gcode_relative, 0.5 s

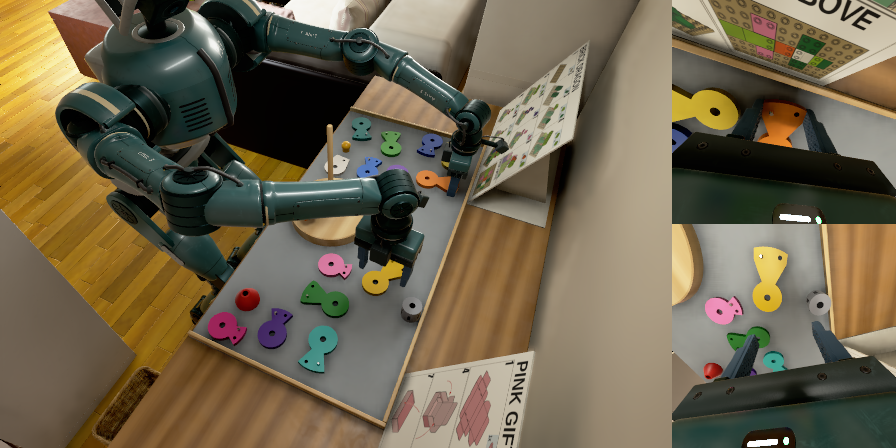R 600 -163 868, 0 -3 -100, 100 -5 0, 75. L 648 230 761, 0 0 -100, 10 -99 0, 55. Base. Camera 714 -606 1564, -27 57 -78, 90 43 -1

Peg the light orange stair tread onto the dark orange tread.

T2 G91 G1 X-11.9 Y-13.9 Z48.0 A0.1 B-0.1 C-1.5 S45.4
